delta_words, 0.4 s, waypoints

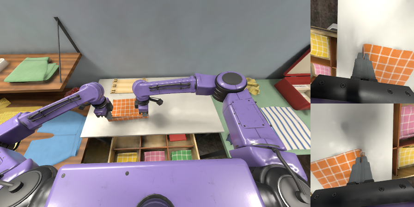R -63 569 278, -1 99 -12, 4 -11 -99, 3. L -270 564 255, 2 99 -12, -4 12 99, 2. Base. Camera 750, 0 85 53, 100 0 0

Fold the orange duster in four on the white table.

R right 4 down 28 near 31 tipnear 8 tipright 1 open 3 L left 1 down 33 near 34 tipnear 7 close 2 B500500500
